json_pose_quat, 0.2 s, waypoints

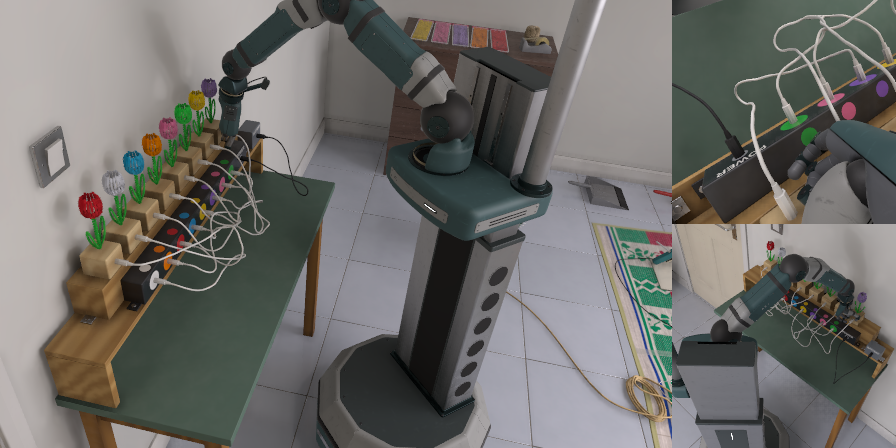R 352 -559 257, -17 -70 -69, 43 58 -69, 34, tips 15 13 109, 15 80 111, 6 43 74. Base. Camera 877 855 1040, -44 -68 -59, -86 50 7
{"arm": {"position": [0.352, -0.559, 0.257], "rotation": [0.010, 0.235, 0.890, -0.391], "gripper": 0.034, "thumb": [0.015, 0.013, 0.109], "index": [0.015, 0.080, 0.111], "middle": [0.006, 0.043, 0.074]}, "base": [0.000, 0.000, 0.000]}

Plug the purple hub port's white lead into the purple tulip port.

{"arm": {"position": [0.321, -0.530, 0.275], "rotation": [-0.001, 0.273, 0.881, -0.387], "thumb": [0.016, 0.013, 0.109], "index": [0.015, 0.081, 0.110]}, "base": [0.000, 0.000, 0.001]}
